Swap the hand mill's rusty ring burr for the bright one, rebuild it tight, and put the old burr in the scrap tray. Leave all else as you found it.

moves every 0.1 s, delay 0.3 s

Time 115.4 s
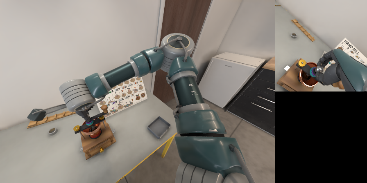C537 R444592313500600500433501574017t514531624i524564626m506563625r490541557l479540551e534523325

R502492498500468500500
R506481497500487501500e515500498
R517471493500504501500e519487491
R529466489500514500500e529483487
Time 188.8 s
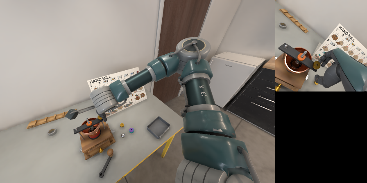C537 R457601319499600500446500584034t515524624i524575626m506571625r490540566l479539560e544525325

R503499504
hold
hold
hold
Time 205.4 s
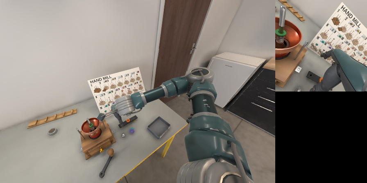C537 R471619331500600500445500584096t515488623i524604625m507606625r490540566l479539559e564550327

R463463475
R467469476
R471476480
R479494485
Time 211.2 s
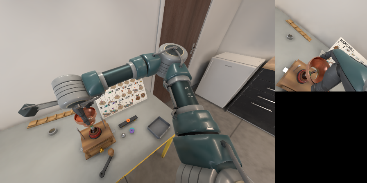C537 R443587313500600500445500584087t514496624i524600626m506598626r490542558l478541552e532529327

R477514530
R478532525
R480542521
R481546519e485522505
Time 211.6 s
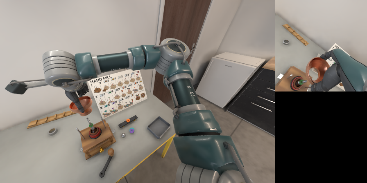C537 R439575319500600500445500584086t515497624i523598626m506598626r490542556l478541552e531527326

R482548518
R482548518
R482548518t501524501
R482547518
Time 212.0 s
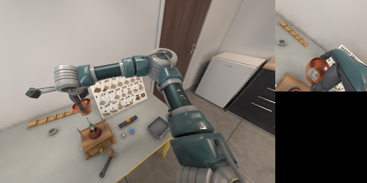C537 R430590331501600499445501584086t515497624i523598626m506598626r490543556l478541551e525535328

R482546518
R482545518
R484541516
R487535512
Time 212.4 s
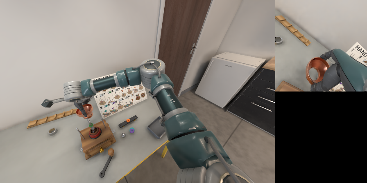C537 R422610339501600499445501584086t515497624i523598626m506598626r490543556l478541551e518545329

R492526508
R495519503
R498515501
R499512499
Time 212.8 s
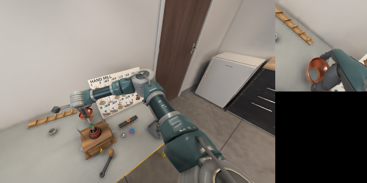C537 R416627346501600499445501584086t515497624i523598626m506598626r490543556l478541551e511556329

hold
hold
hold
hold
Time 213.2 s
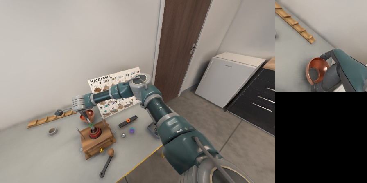C537 R415633347500600500445500584086t514497624i523598627m506598626r490543556l478541551e509560329

Rt502519501i500493501m501496500
Rt501507501i500498501m500498500
Rt500499500i500501500m500501500
R500504498t500499500
Rt500500501i500502499m500503500
Rt500500501m500503500
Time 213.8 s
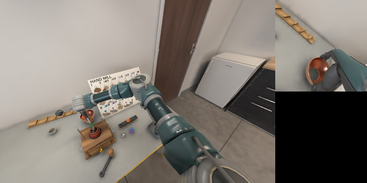C537 R414633348499600500445500584087t513496624i523598627m506598626r490543556l478541551e508560329

Rt501496500m500506500r500500501l500500501
Rt502495499i500505499m500506500r500500503
Rt503496499i501508498r500499503l501498505
R500500499i501510497r500498507l501499503
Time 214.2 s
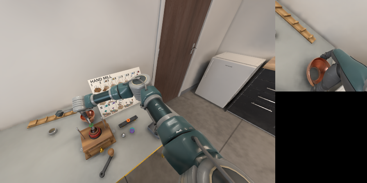C537 R415634347500600500445500584093t513491624i523599626m506600626r490543556l478541551e509560328

Rt501501500i500505498r500499504
Ri500501500r500500504l501498503
R500498499r500500502l501498503
R500491498r500500502
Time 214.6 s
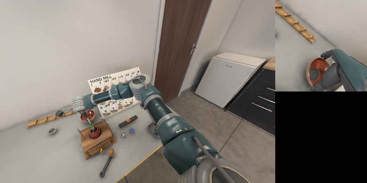C537 R415634347500600500445500584096t515486623i524604625m506606626r490542559l478540554e509560328

R500483498r500500502l500500502
R500480499r500500502
R500483499l500501501
R500489499
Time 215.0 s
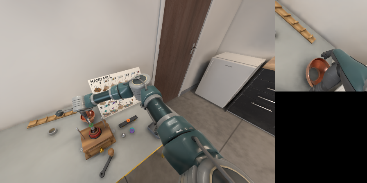C537 R415633347500600500445500584096t515488623i524606624m506606626r490541564l479538558e509559328

hold
hold
hold
hold
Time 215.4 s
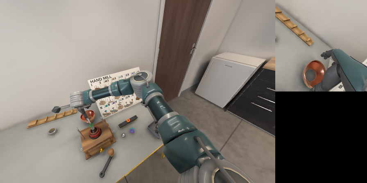C537 R415627347500600500445500584096t515488623i524606624m506606626r490541566l478539559e510556329

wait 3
Ri498500500m499487500
Ri495500500m499459488
Ri493500500m500443465
Ri494499500m501457455
Rm502479465
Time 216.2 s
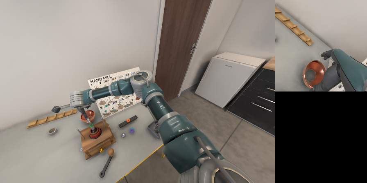C537 R415626347500600500445500584096t515488623i523606624m506598626r490541566l478539559e510556329

hold
Rm500498493
Rm500500495
Rm500500497
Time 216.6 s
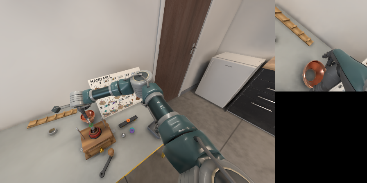C537 R415626347500600500445500584072t515488623i516605624m506545580r490541566l478539559e510556329

hold
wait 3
R506492491499506501500t500508502i500498501
R512482483499513503500t499514502i499493502
R519472475498520505500t499517501i499489501
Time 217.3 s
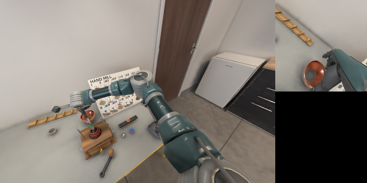C537 R415626347500600500445500584071t515488623i516605624m506544574r490541566l478539559e510556329

R523467470498523506500t500513500i500487500
R526464467498526506500t500510500i500490500
R526463466498526507500i500490500
R526464465498527507500t500508500i500494501m500500499r500499499e504480498
